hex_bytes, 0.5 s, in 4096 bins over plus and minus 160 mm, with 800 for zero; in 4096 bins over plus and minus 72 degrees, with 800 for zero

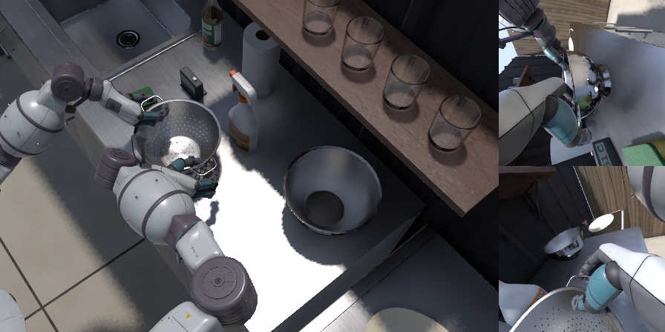R -64 1282 722, 55 55 63, 71 8 -70, 39, tips 22 25 154, 30 85 155, 6 84 155. L -216 1276 926, 62 55 56, -66 -1 75, 38, tips 22 -26 154, 30 -85 155, 6 -84 155. Camera 1388, 4 87 50, 100 -4 0

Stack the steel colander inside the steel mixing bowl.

7FF7FC804800800800DDB80D8887C880076F7D78017AE7E38007FE801800800800DA280A7677D87FF87A7D27FD82A7E7
